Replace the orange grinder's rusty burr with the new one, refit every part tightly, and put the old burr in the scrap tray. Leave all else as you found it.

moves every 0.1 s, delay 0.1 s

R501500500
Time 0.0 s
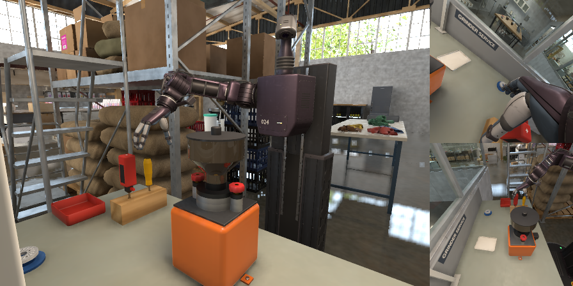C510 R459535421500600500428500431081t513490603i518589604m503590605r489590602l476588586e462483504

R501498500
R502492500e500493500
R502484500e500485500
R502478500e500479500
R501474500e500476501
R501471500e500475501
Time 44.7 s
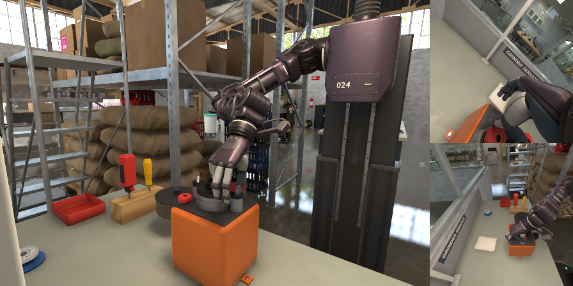C510 R514549361500600500440500420038t515518604i520568606m505569605r492533555l482532550e514505447

R501500520t501493500
R491500518t497492500e494491518
R483499510t494494500
R479499501t492497500
R482500490t491503500
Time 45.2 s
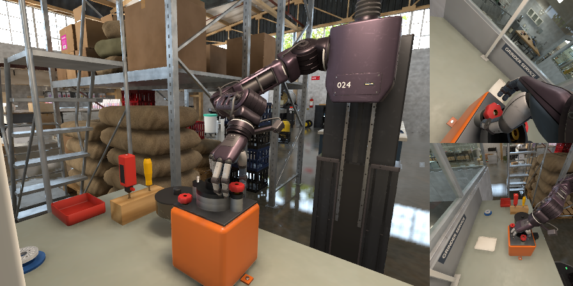C510 R511549369500600500439500421054t521502604i520568606m505569605r492533555l482532550e513503455

R488499482t490510500
R500499477t495512500
R511499478t501512500
R520499487t507510501
R524499498t511504501
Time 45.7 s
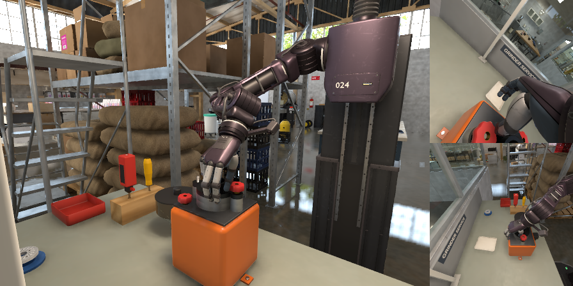C510 R509549361500600500439500420042t502514603i520568606m505569605r492533555l482532550e513504448

R521500510t511497501
R514501518t509491501
R502501522t504488501
R491501520t499488501
R483501511t495489501
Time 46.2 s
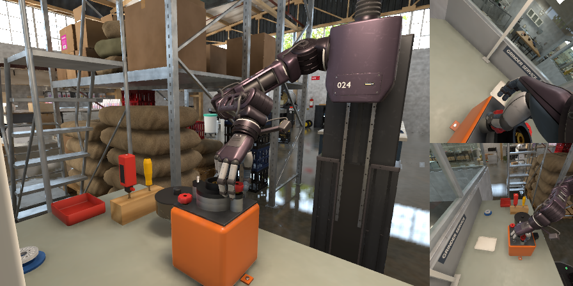C510 R515548367500600499439500420041t522515604i520568606m505569605r492533555l482532550e514505452

R479500501t493493501
R481499490t492500501
R488499482t491508500
R499499477t493513500
R510499478t500515500
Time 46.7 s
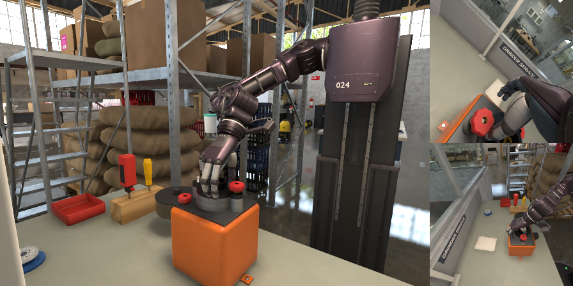C510 R507549366500600500439500421057t507499604i520568606m505569605r492533555l482532550e513503452

R520499486t506513501e503503487
R525500496t512508501
R523501509t513499502
R515501519t512491502
R502501522t506488502
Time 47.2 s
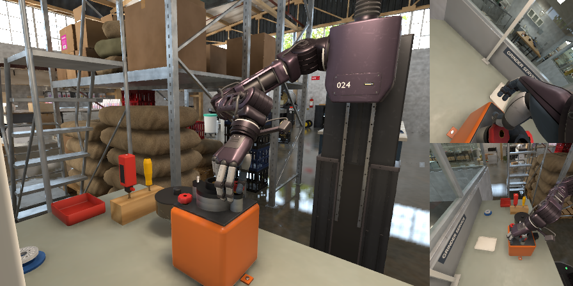C510 R516548364500600500440500420035t517521604i520568606m505569605r492533555l482532550e514505450

R491500520t500487501
R483501511t495489500
R479500501t491493500
R481499490t490500500
R487499482t491507500
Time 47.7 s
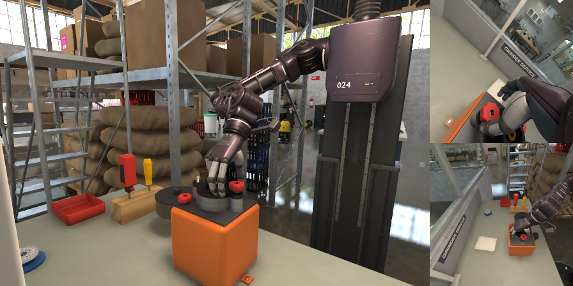C510 R509548369500600500439500421058t519498604i520568606m505569605r492533555l482532550e512503455

R499500477t494512500
R511499477t501512500
R520499486t507510501
R525500497t513506502
R523501509t513498502
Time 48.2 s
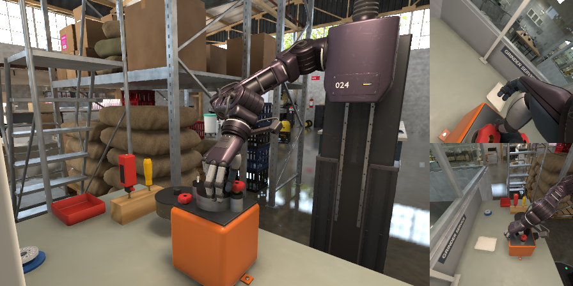C510 R510548361500600500440500420037t504519603i520568606m505569605r492533555l482532550e513504447

R515502519t511491502e498499515
R501501522t505489501
R490500519t500489500
R483500510t495491500
R480500501t491495500
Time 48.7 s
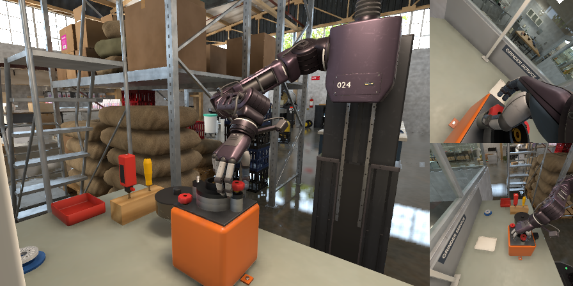C510 R513548369500600499439500420048t524508604i520568606m505569605r492533555l482532550e513504454

R482499490t490501500
R488499482t491508500
R498499477t494512500
R510500478t501512500
R521500487t506509501
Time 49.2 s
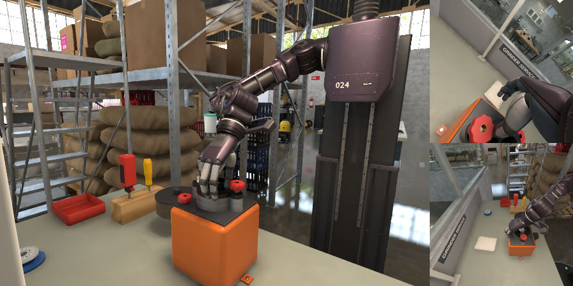C510 R507548363500600500439500421048t504508603i520568606m505569605r492533555l482532550e513503450

R525500498t509503501
R521500511t508496501
R512500520t504493501
R500500520t502494500
R490500517t498494500
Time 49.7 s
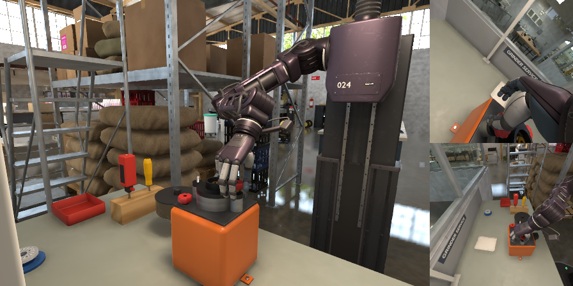C510 R516548366500600500439500420043t517513605i520568606m505569605r492533555l482532550e514505450

R483500508t496498500
R481499499t495502500
R484498488
R490499481t499507500e499497484
R502499479t502506500
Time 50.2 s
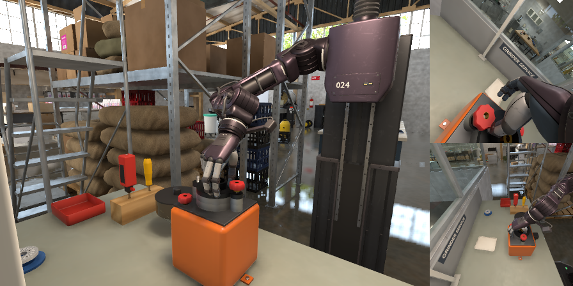C510 R507548367500600500439500421049t509507604i520568606m505569605r492533555l482532550e512503454

R512499481t504505500
R520499489t507502501
R524500499t508497501
R520500510t505493501
R511500518t502492500
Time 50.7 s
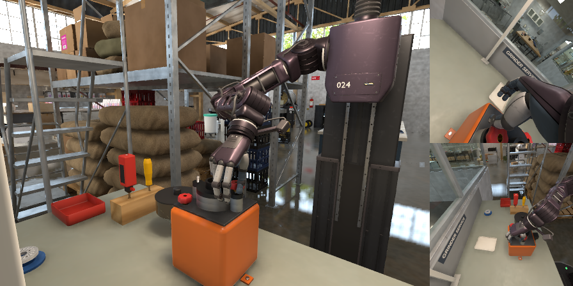C510 R514548361500600500439500420041t515515604i520568606m505569605r492533555l482532550e514504447

R500500519t500494500
R491499517t497496500
R484499508t496499500
R482499500t495502500
R487499497t497505500
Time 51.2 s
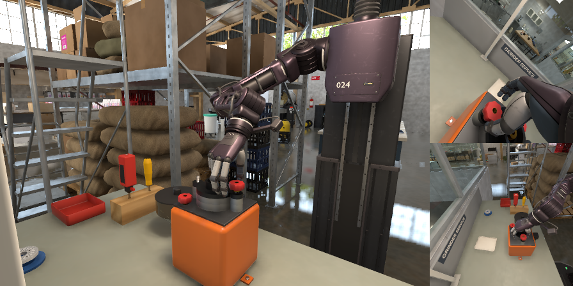C510 R511548370500600500439500421052t514504604i520568606m505569605r492533555l482532550e513503455

Rt499507500
Rt501506500
hold
Rt503503500
hold
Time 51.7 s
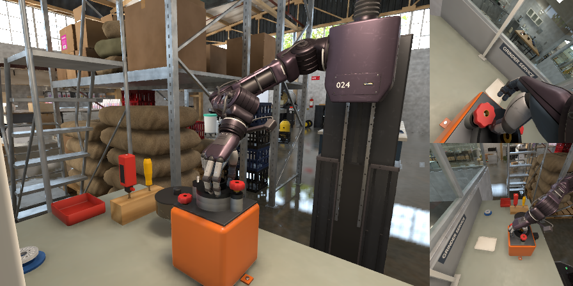C510 R508548369500600500439500421046t510510604i520568606m505569605r492533555l482532550e512502455

Rt504502500
Rt504501500
Rt505500501
R500500495
R497500487
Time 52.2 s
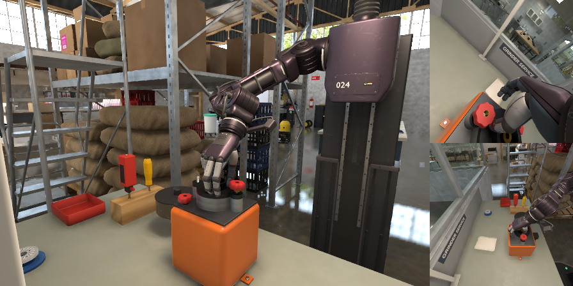C510 R508548369500600500439500420045t511511604i520568606m505569605r492533555l482532550e512502455

R500499481t506500500
R508499479
R517500485t507499500
R522501495t507495500
R520500507t503494500e500501503
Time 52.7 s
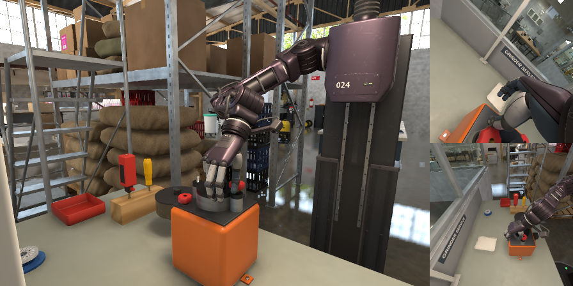C510 R511548360500600500440500420042t516514605i520568606m505569605r492533555l482532550e513504447

R514499516t499497500
R505499519t496499500
R496501518t495500500
R493500514t494501500
R498500510t494503500
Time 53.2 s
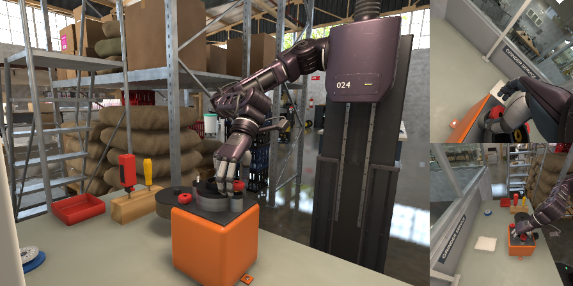C510 R514548369500600500439500421050t516506605i520568606m505569605r492533555l482532550e513504453

R503500507t496505500
R507499505t499502500
R506499504t501501500
R504499502t502500500
hold
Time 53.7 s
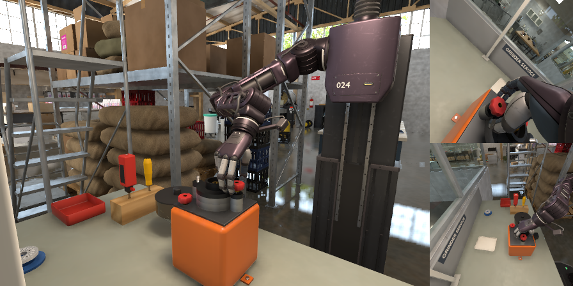C510 R516548372500600500439500421045t511511605i520568606m505569605r492533555l482532550e512503457

hold
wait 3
Rt500506500i500494500m500494500
Rt500512500i500488500m500488500
Rt500512500i500488500m500488500
Rt500510500i500493500m500490500
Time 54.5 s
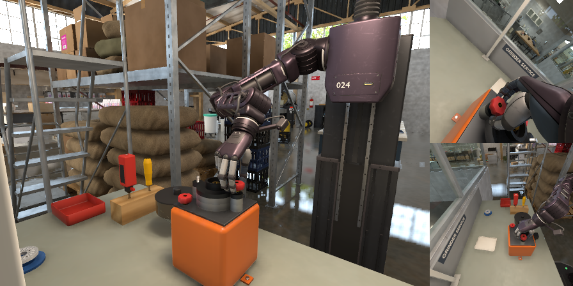C510 R516548372500600500439500421030t513518605i521561606m505561605r492533555l482532550e512503457

Rt501506499i499495499m500499499
Rt502519494i498490497m500494497r500500498l500501498
Rt503529488i497484495m499488494l501500498
Rt503529488i498483494m499487494r500500497l501500498
R501500500500496500500t503531487i497480493m499483493l501500498
R501500500500478500500i497480494r500500498
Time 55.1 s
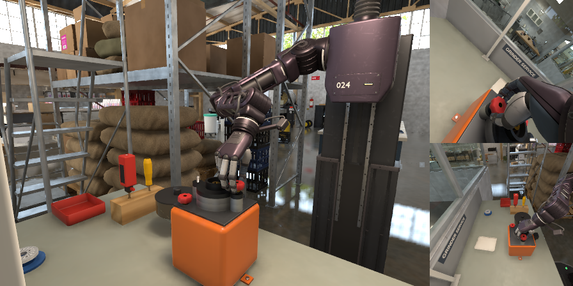C510 R516548372500600500439500421025t513521604i520560606m504559605r492533553l483533548e513503457

R501498501500462500500m500484494r500500498l500500498
R500494501500470500500r500500498l500500498
R500489501
R501487501t501530487r499500498l500501498
R501487501
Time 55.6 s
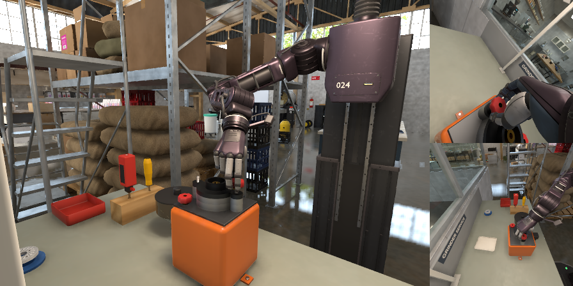C510 R515546372500600500475500403025t514521604i520560606m504558605r492533550l483533545e510497461

R502491500
Rt502531487m501485494r500501499l500501499
hold
hold
hold
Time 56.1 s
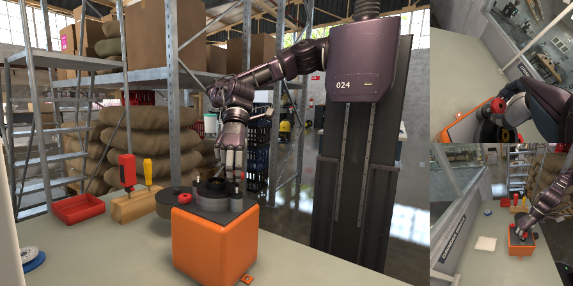C510 R516542372500600500475500403025t512521604i520559606m505558605r492534548l482535543e509496461

Rr500501499
hold
R501500499
hold
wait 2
R505500508500489500500
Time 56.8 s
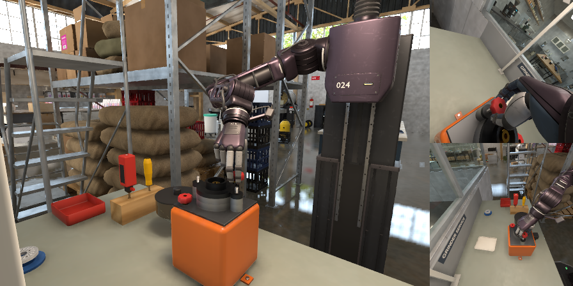C510 R515543372500600500475500403025t512521604i520559606m505558605r492535547l482535543e509496461

R510501516500479501500
R512503520499476501500
R513508520500477500500
R512518516500484499500
R510528510500492500500
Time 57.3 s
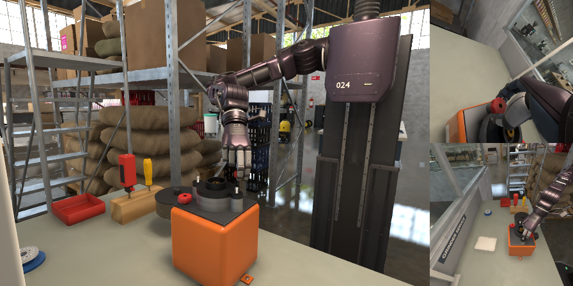C510 R520544380499600500507500400025t512521604i520559606m505558605r492535547l482535543e508492468

R507529506500498500500
R505524504e502505500
R503517502e501503499
R502511500
R502506500
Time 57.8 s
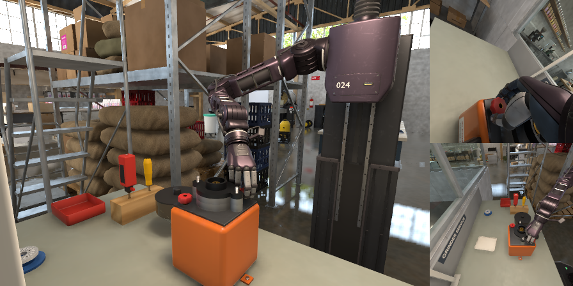C510 R523557383500600499514499401025t512521604i520559606m505558605r492535547l482535543e510495469

R501502500
hold
hold
Rt503524492i499486496m500488496r500501500
Rt501509498i500495499m500496499
Rt500499500i500501500m500501500r500499500
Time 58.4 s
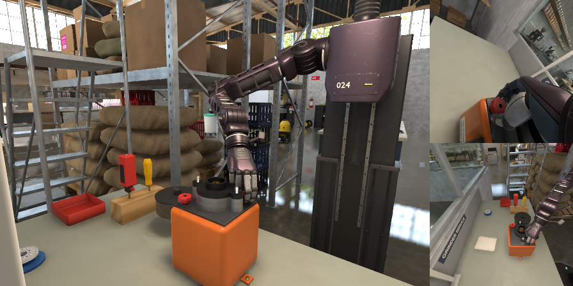C510 R523559383500600499514499401025t512521604i520559606m505558605r492535547l482535543e510496469

Rt500497500i499503500m500503500r500499500
Rt500496500i499505500m500505500
Rt501490500i499510500m500511500r500499504l500500502
Rt501492500i500507500m500507500l500499502
Rt501496500i500503500m500503500r500500508l500498505
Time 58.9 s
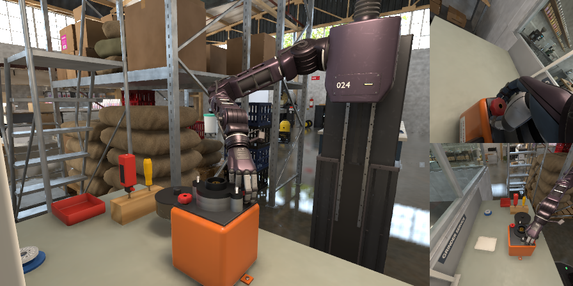C510 R523559383500600499513499401038t512514605i520565606m505565605r492534548l482535543e510496469

Rl500499503
Rt500501500r500501506
Rr499501504l500500501
Rl500500501
Rl500500501
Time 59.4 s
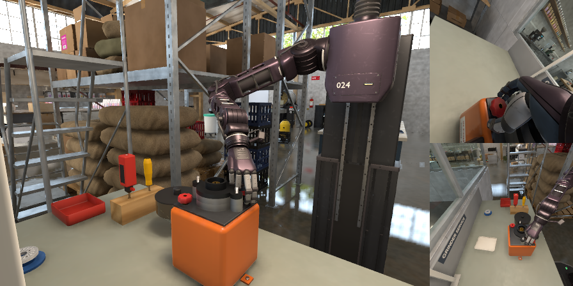C510 R523559383500600499513499401045t513511604i520568606m505568605r492534557l482533547e510496469

R501497500l500500501
R501484500l500500501
R500470499500501500500t500494500i500506499m500506500
R496463498500506500500t500489500i500511499m500511500r501500499l501500501
R491464499500512500500r501500498
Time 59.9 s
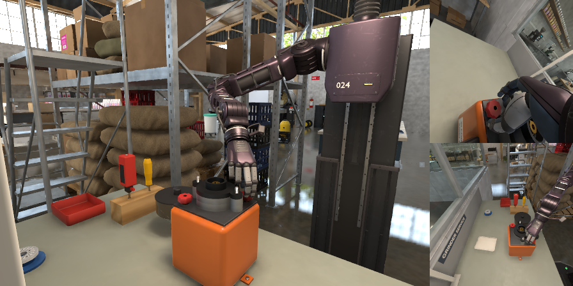C510 R522553383500600499513499401047t513510605i520569606m505569605r491535559l482533549e509493470

R484475498500521500500i500505500
R477487497500528500500
R474494496500532500500r500499499
R474496496500532500500
R476497496500530500500
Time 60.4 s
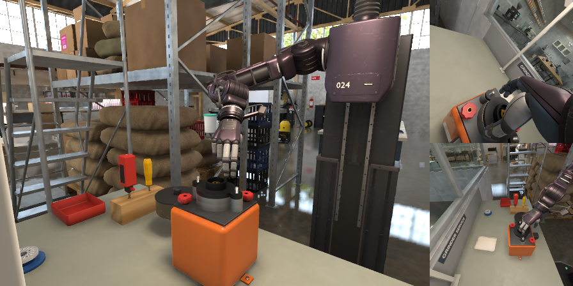C510 R513541382500600499473499404066t513500604i520579605m505579605r492534557l482533550e509491471

R480497497500526501500
R488498498500517501500
hold
hold
hold
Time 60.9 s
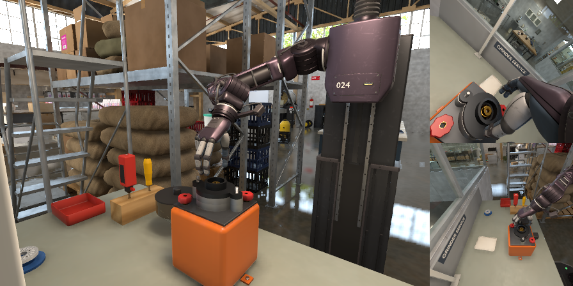C510 R504540381500600499439499421066t513500604i520579605m505579605r492534556l482533550e509494467

hold
hold
R502511500501500500500
R502521500
R502523500501500499500
R501518500
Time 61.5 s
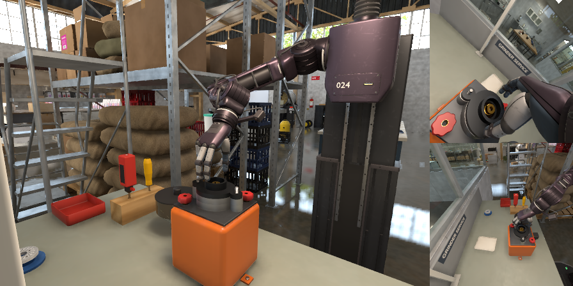C510 R504545381500600500439500420066t513500604i520579605m505579605r492534556l482533550e510496467

R501510501
hold
R501500500
Rt500506500i500494500m500494500
Rt500512500i500488500m500488500
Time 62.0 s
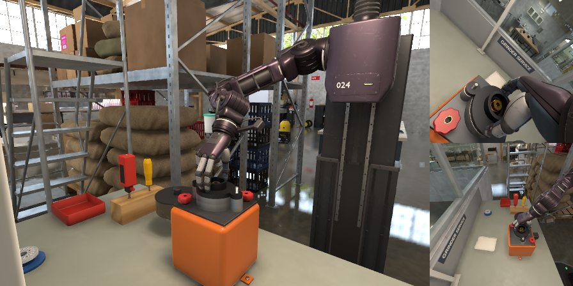C510 R504550381500600501439501420067t513500604i520579605m505579605r492534556l482533550e511498467

Rt500512500i500488500m500488500
Rt500511500i500488500m500488500
Rt500502500i500498500m500499500r500500499
Rt501518497i499491499m500493498r500500498l500500499
Rt503535490i498483497m500486496r500500497l500500498
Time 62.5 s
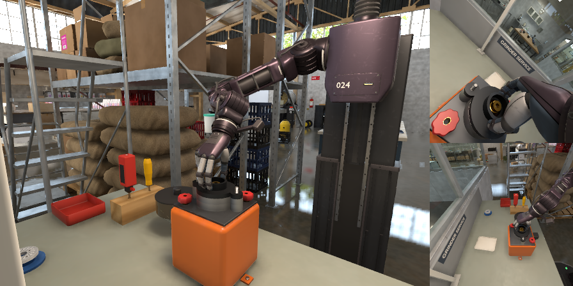C510 R504550381500600501439501420046t512510605i520569606m505568605r492534556l482533550e511498467

Rt504542485i498477495m499481494
Rt505540486r500500497l500500498
Rt506542483i498473493m500477492l501500498
Ri497473494r500500498
Rt505539485i497475494m500479493r500500498l500500498
Rt504532490i497480496m499483495r500500498
R502499500t504531491m499484496r500500498l500500498
R501493500t504533489i498479496m500483495r500501498l500501498
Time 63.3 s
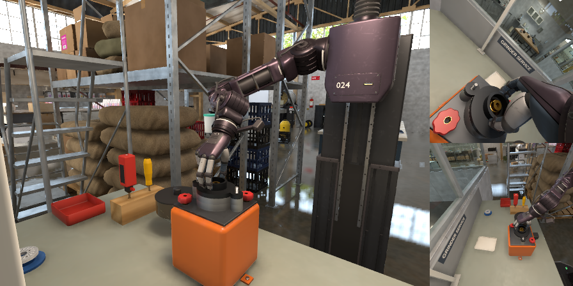C510 R504550381500600501439501420043t512513604i521569605m505567605r492533550l482533545e511498467

R501486500t505537487i498477495m500480494
R502481500t506541484i497475494m500479493e496490501
R502481500t506543483i497474494m499478493r499501499l500501499e496490501
R501480500e497492501
R502482500e497492501
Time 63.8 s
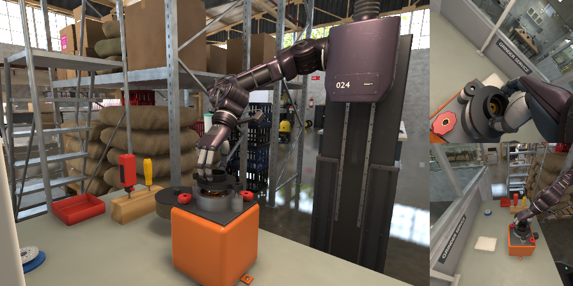C510 R504544381500600501439501420043t512513604i521569605m505567605r492535548l482534543e509495467

R502488500
R501495500
Rt504544482r500501499
hold
hold
